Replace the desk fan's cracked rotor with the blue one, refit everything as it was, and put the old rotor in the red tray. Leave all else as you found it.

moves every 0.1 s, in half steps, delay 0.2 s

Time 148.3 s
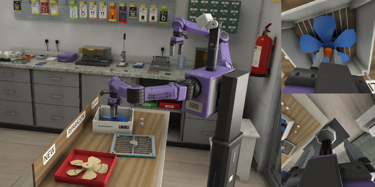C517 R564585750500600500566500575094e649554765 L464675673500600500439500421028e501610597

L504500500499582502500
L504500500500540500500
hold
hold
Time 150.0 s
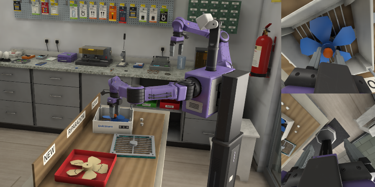C517 R564585750500600500566500575094e649554765 L464675673500600500461500408041e501610597

L504498500502376501500e498498504
L504498500500376500500
L503500499500376500500
L504500502500374500500e497500505
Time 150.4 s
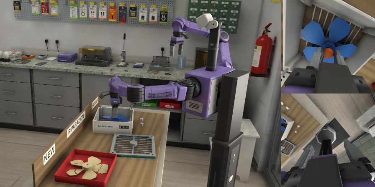C517 R564585750500600500566500575094e649555765 L464675673500600500537500407041e501608597

L504500502500374500500
L504500500500376500500
L504500500500376500500
L504500500500376500500
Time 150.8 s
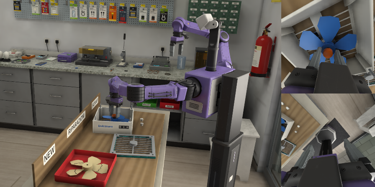C517 R564585750500600500566500575094e649555765 L464675673500600500592500461041e501607597

L504500500500376500500e497500505
L503500499500376500500
L503500499500376500500
L504500500500376500500
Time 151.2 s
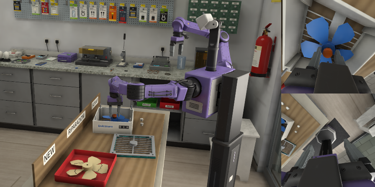C517 R564585750500600500566500575094e649554765 L464675673500600500593500537041e501606597

L504498500500376500500e498500504
L504500500500376500500
L504500500500376500500
L504500500500376500500
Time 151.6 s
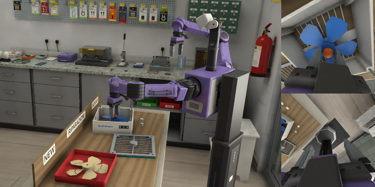C517 R564585750500600500566500575094e649554765 L464675673500600500539500592041e501604598

L504498502500382500500
L504500502500418500500
hold
L504500500
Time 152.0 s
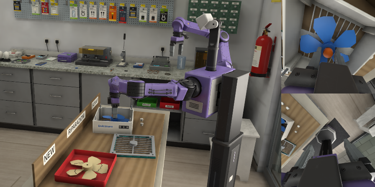C517 R564585750500600500566500575094e649554765 L464675673500600500470500595041e501602598

L504498500500500500460
hold
L504500500
hold
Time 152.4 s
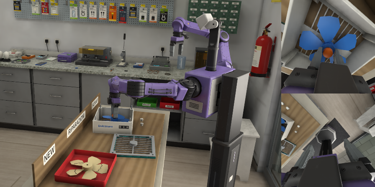C517 R564585750500600500566500575094e649554765 L464675673500600500466500594029e501602598

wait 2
L504500500500544500500e498516499
L504500500500588500500
L504500500500618500500
L504500500500624500500
